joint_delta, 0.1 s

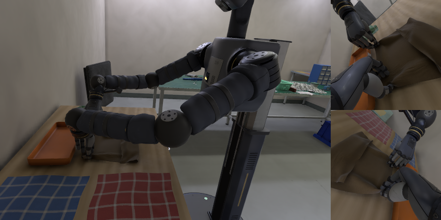R joints 53 23 -51 67 81 -73 -57, 596 -87 840, 0 0 -100, 10 100 0, 0, tips 15 38 125, 21 51 126, 4 49 126, -12 47 122, -28 49 109. L joints 63 23 -74 61 99 -60 -62, 601 71 815, 0 -1 -100, -7 100 -1, 27, tips 15 -25 124, 21 -67 125, 4 -69 125, -13 -66 122, -27 -68 109. Torso joints 699. Base. Camera 460 770 1279, -19 -91 -36, -98 17 9

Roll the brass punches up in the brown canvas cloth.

R500500500500500500500500t502520493i499490496m501494497r500500500l500500500 L500498499501499501503489t500493498i500504500m500502500r500503500l500503500 B500500500
